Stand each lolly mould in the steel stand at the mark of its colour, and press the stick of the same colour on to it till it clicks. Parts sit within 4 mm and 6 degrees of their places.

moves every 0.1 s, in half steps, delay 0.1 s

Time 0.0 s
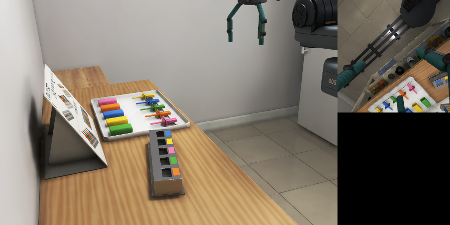C522 R572562571500600500533500406128e587466519

hold
B500498500
B500493500
B500487500
B500480500
B500474499
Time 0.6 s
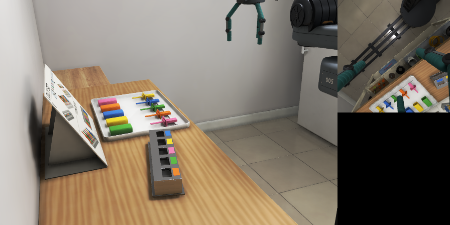C522 R570562576500600500533500406128e585466524

B499467499
B499461500
B500456500
B500451499
B499447499
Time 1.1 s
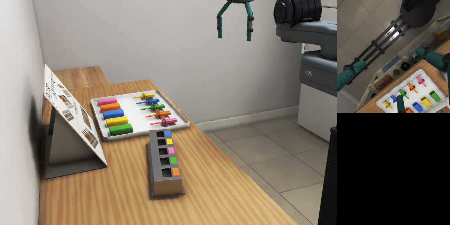C522 R563562597500600500533500406128e579466545

B499443499
B500439499
B500435499
B499432499
B499431499
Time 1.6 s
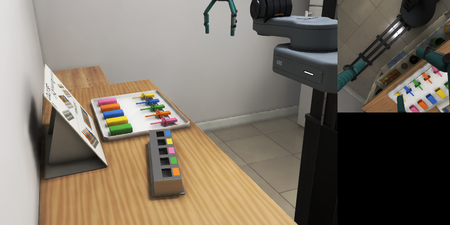C522 R553562630500600500533500405128e568466578

B500429499
B500429499
B500428499
B500429499
B500430499
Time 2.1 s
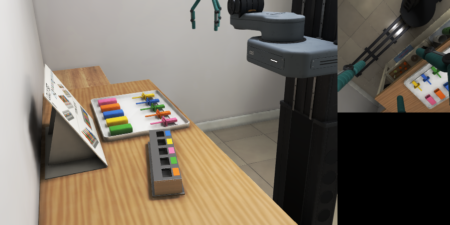C522 R541562668500600500532500405128e556466615

B500431499
B500434499
B500437499
B500440499
B500444499
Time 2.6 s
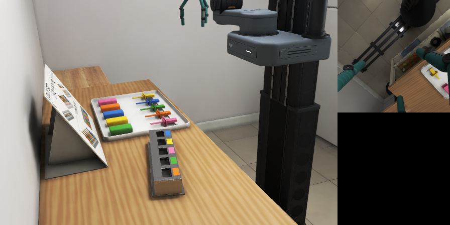C522 R530562703500600500532500405128e545466650

B500448499
B500453499
B500458500
B500464500
B500470499
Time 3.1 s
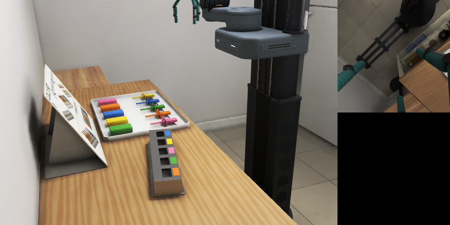C522 R522562727500600499532499405128e537466674

B500476499
B500482500
B501489500
hold
hold
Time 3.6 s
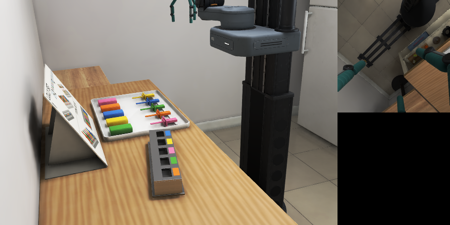C522 R519562735500600499531499405128e534466682

hold
hold
hold
hold
hold
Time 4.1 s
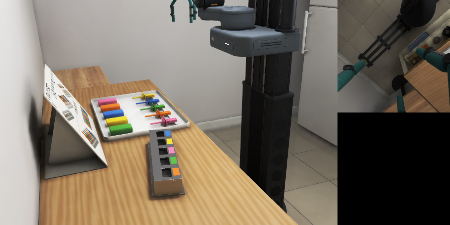C522 R520562735500600500532500405128e534466682

hold
R500502500
R500510500e500510500
R500522500e500522500
R500532500e500534500
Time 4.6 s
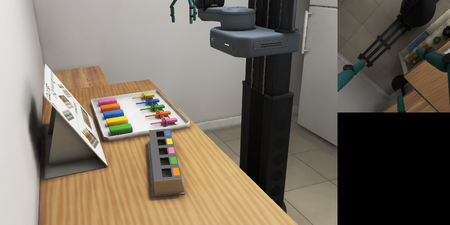C522 R520565735500600500532500405128e534468682

R500542500e500540500
R500550500e498544502
R500548500e498542502
R500542500e500540500
R500540500e500540500
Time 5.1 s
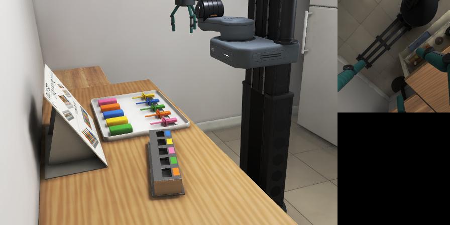C522 R520577735500600500531500405128e534480682

R500540500e500540500
R500538500e500540500
R500538500e500540500
R500540500e500540500
R500540500e500540500
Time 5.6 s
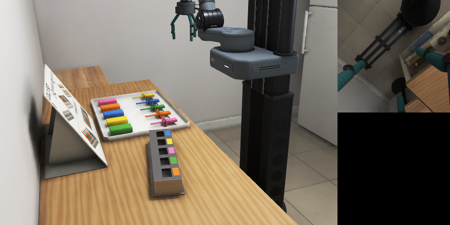C522 R520588734500600500532500405128e534491682

R500540500e500540500
R500540500e500540500
R500540500e500540500
R500538500e500540500
R500538500e500540500
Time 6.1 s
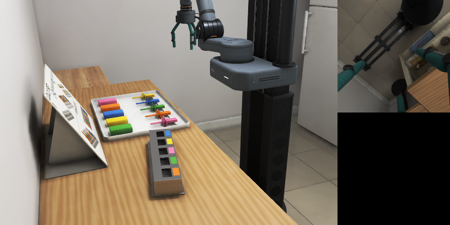C522 R520599734500600500531500405128e534502682

R500538500e500540500
R500534500e502538498
R500524500e502534496
R500512500e502520498
R500504500
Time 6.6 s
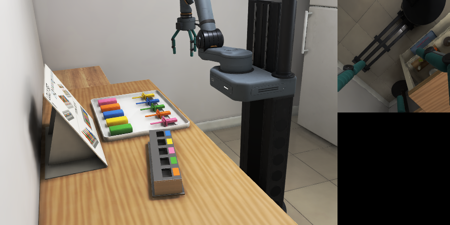C522 R520607734500600500531500405128e534511681

hold
hold
hold
R498502496500498500460
R487504481500492500460
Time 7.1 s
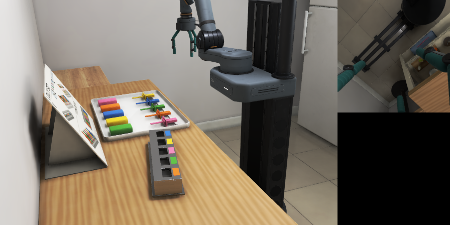C522 R520607734500600500532500405127e534511681

R474506463500484500460
R461508448500476500460
R453510436500472500460
R446512426500470500467
R442514419500470500500
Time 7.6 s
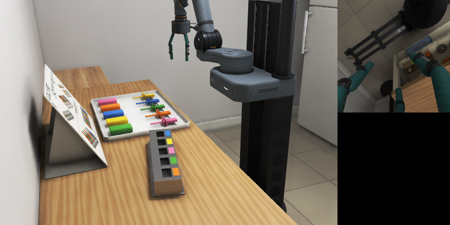C522 R509609719500600500552500415087e529508671

R440514417500470500500
R440512415498468500500
R440512415498468500500
R440514417498470500500
R440512417500470500500
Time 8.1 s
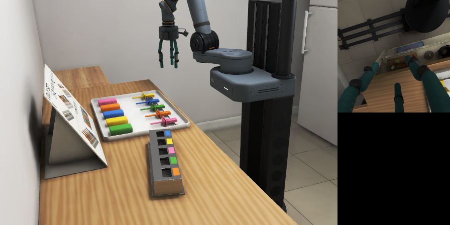C522 R492613696500600500575500434072e522505657

R440512417500470500500
R440512415498470500500
R440514415498468500500
R440514417498468500500
R440512417500470500500
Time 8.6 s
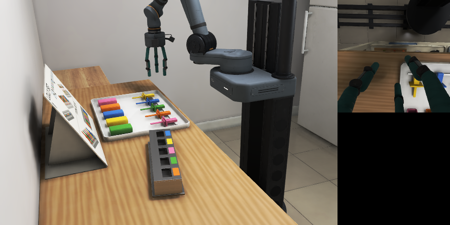C522 R476617672501600500591499459072e513506646

R440512417500470502500
R440512417498470502500
R440512417498470500500
R440514417500468500500
R440514417500468502500
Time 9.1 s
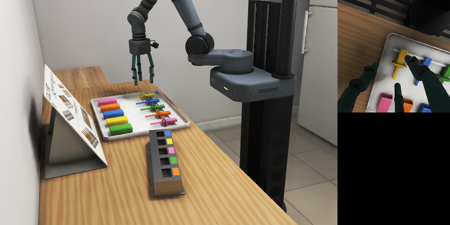C522 R459620649501600500599499488072e502508635

R440514417498470502500
R440514417498470502500
R440516419500468502500
R446516424500468502500
R455514436498472502500
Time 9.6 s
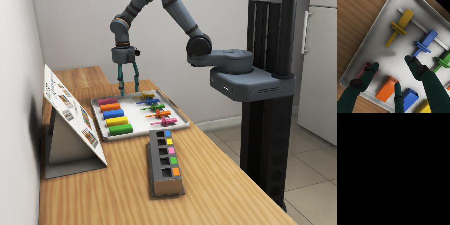C522 R443625627501600501598499518072e489514623

R466514454498476502500
R477512471498482502500
R489508486498490502500
hold
R500500502500500500500
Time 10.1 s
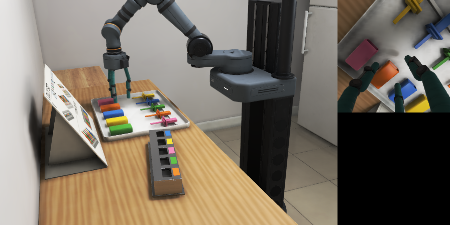C522 R438627619500600500595500532072e485517620

hold
hold
R496514494
R492526490
R492528492
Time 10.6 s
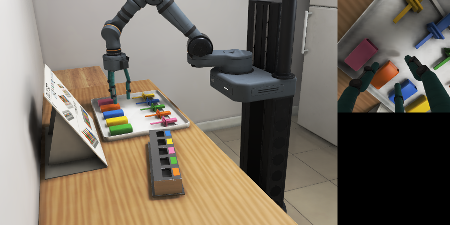C522 R437630618501600500595499531072e483519619

R496524496
R500522500
R500522500
R500518500
R500512500
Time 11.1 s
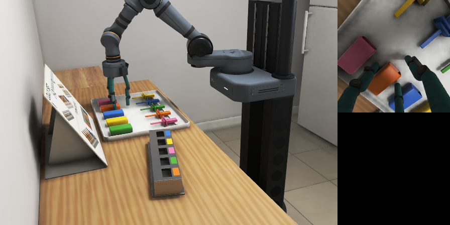C522 R436636618501600500595499531072e479522619

R500506500
R500502500
hold
R500500500500500502477
hold
hold
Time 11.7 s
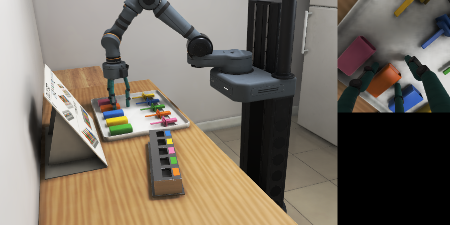C522 R436637618500600500595500531069e479522619

hold
hold
hold
hold
hold
R502484496506492500460
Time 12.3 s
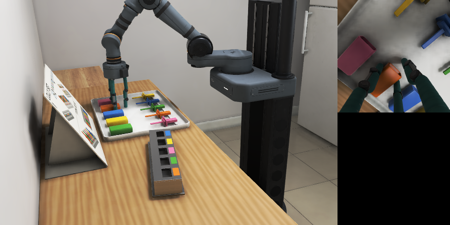C522 R436637618500600500595500531052e479522619

R504466490514484501460
R509456476522480505460
R518454463526476505500
R522456449528472505500
R525460439528472505500
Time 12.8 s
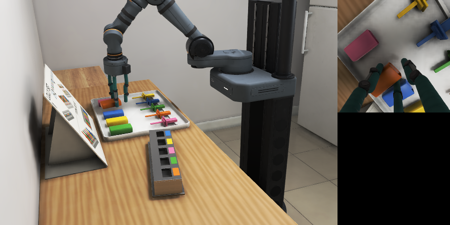C522 R439627612495599516588497547051e489515606

R529466433528474507500
R531470430528474505500
R531474428528472505500
R529476427528474505500
R529478427526474505500
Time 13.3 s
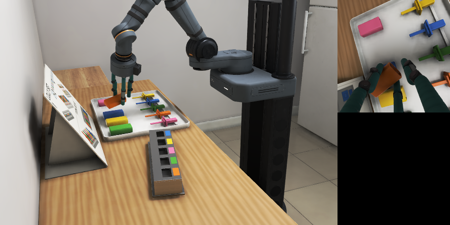C522 R447618593482591538573486567050e500512585

R529480427526472505500
R531484426528472505500
R531484426528474507500
R529484427526474507500
R529486427526474505500
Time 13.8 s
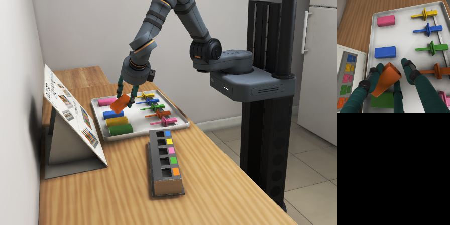C522 R455613573466577553556471578050e509515564

R528486425526474505500
R528488425526472507500
R530488424526472507500
R530488424526472507500
R528488423526472505500
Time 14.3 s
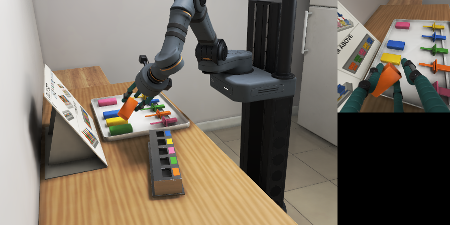C522 R464609552447560560537453580050e521522543

R528490423526474505500
R528490425526474507500
R528490423526472507500
R528492423526472507500
R528492423526472507500
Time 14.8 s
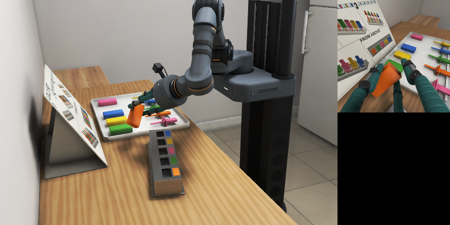C522 R472606530429542557519435573050e534533527

R528492421526472507500
R528494421526472507500
R528494421526472507500
R528494421526472507500
R528494421526472507500
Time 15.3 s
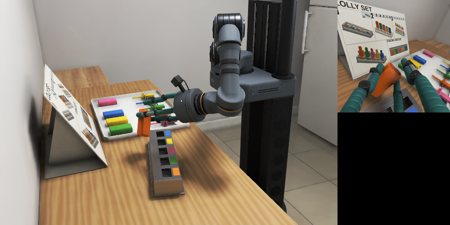C522 R480605509414525545507418558050e548545516

R528494419526472507500
R526496419526472505500
R526498419526472505500
R528498421526472507500
R528498417526470507500
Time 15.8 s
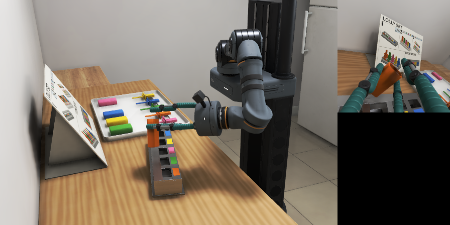C522 R487603486404511526499407536050e559555510

R526500417526470507500
R524500419526472505500
R520502425526472505500
R515504433526472505500
R506508450522476505500
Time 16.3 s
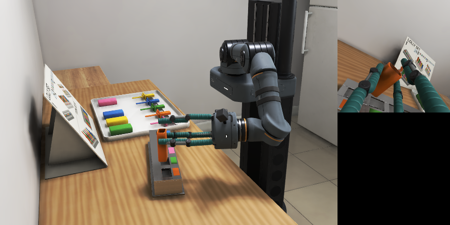C522 R494604465400502501499401510050e565563507

R498508468516482503500
R497506484508490502500
hold
hold
hold
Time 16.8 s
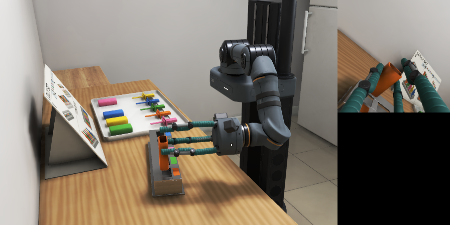C522 R494605459400500491500400500050e565563507

R500502502
R500508504500500498500
R502516504
R504518504500500498500
R504518504500500498500
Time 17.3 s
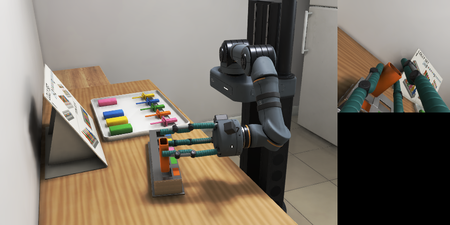C522 R495608459400501491499400500050e565564507

R504518502500500498500
R502520500
R500526500
R500532500
R500536500
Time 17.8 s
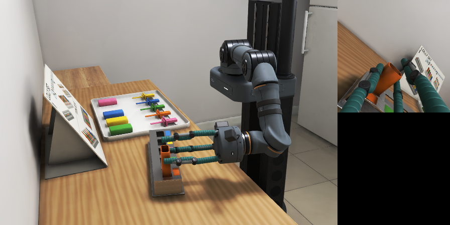C522 R495615460400502491498400500050e566570507

R500536500
R500528500
R500520500
R500512500
R500506500
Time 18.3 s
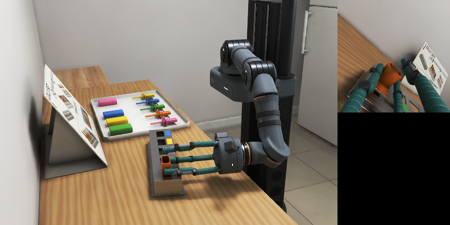C522 R496621460400502491498400500050e566576507

hold
hold
R500502500500500498510
R500502500500500498507
hold
hold
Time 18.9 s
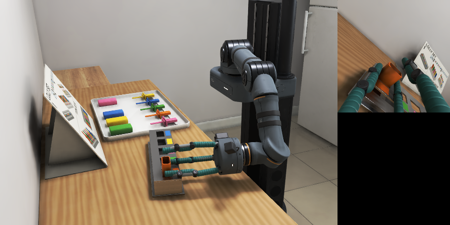C522 R496622460400502490498400500057e566576507

hold
hold
R522488501
R540478504
R541472512494506500500
R523472523486516499514
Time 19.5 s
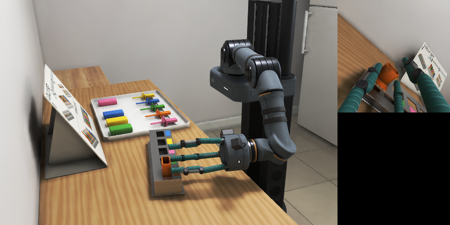C522 R502618461400502492498400502057e570572507

R506476536480522495500
R494482548476526495500
R488484553474528495500
R485490553474528495500
R481492553474528495500
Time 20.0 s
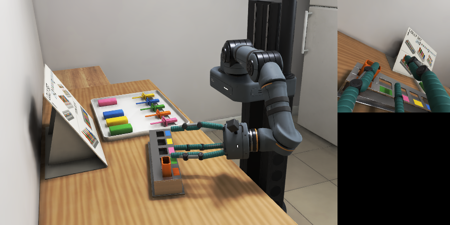C522 R501613473401508514496403526071e569568507

R481494553474530495500
R480496551474530495500
R478500551474528495500
R478500551474528493500
R478500551474528493500
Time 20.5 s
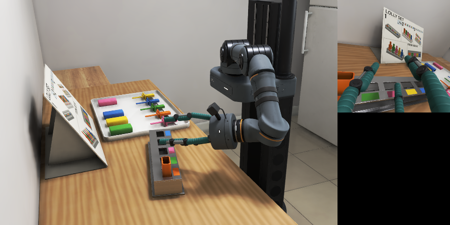C522 R495612487409520537501413550072e561562508

R478500551474528495500
R476502549474528495500
R476502549474528493500
R476502549474528493500
R478504549476528495500
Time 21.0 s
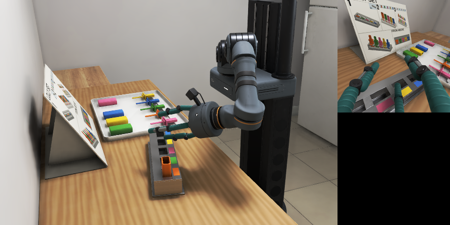C522 R489612501422536552513428569071e550552511

R476504547476528495500
R476504545474526493500
R476504547474528493500
R478504547474528493500
R476506547474528493500
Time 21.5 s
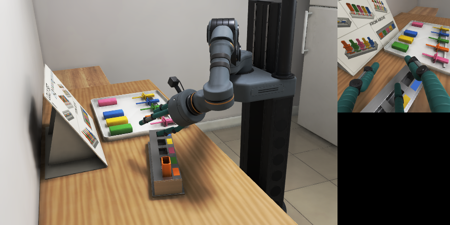C522 R482614514440553559529446579071e537542519

R476506545474528495500
R476506545474528495500
R476508545474526493500
R476508545474526493500
R476508545474528493500
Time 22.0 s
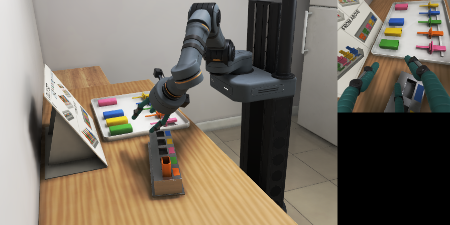C522 R475616527458571557548464580072e524531532

R476508543474528493500
R474508543474528493500
R476508543474528495500
R476508543472528495500
R476510543472526493500
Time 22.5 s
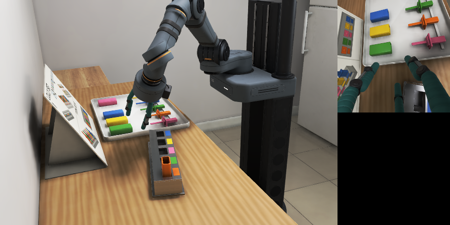C522 R469618538476586545567481572071e513523548

R474510543474526493500
R474512541474528493500e459482568
R476512539474528493500
R474514541474528493500
R476516539474526495500
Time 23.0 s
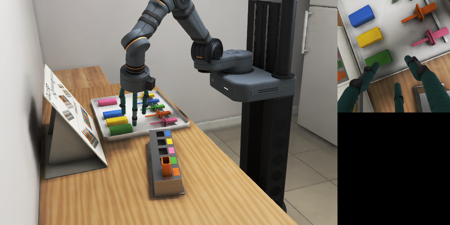C522 R462622550491596527583493555072e503518565

R476518537472526495500
R478518533472528493500
R481520527474526493500
R489520517478522495500
R494516508484516497500
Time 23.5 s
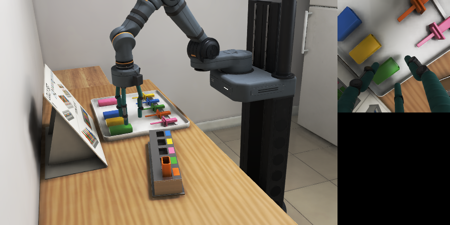C522 R456627558499600504594499534071e495516580

R498508502492508498500
hold
hold
hold
hold
R504512500
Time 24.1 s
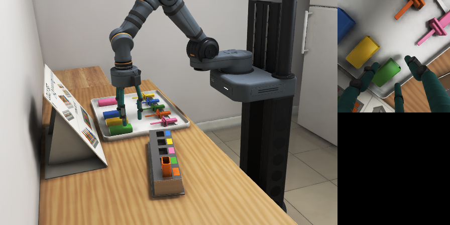C522 R456628558500600500595500530071e494516582

R506524500500498500500
R504534500
R502538500
R500528500
R500516500
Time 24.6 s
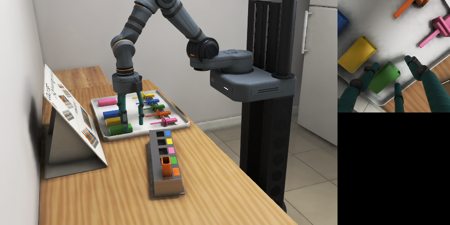C522 R457636558500600501595499531072e491519580

hold
hold
hold
R500500500500500500478
hold
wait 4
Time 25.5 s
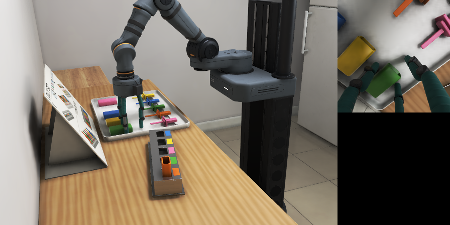C522 R457637558500600500595500531071e491520579

hold
hold
hold
hold
hold
hold
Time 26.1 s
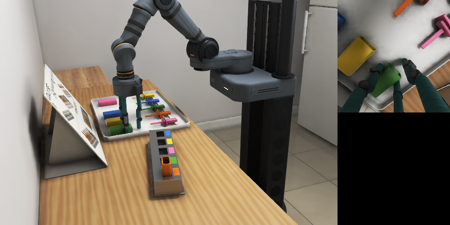C522 R457637558500600500595500531052e491520579

R500490498506492502460
R502480496514484503460
R506472490520480505460
R509470484526476507500
R511470477528472507500
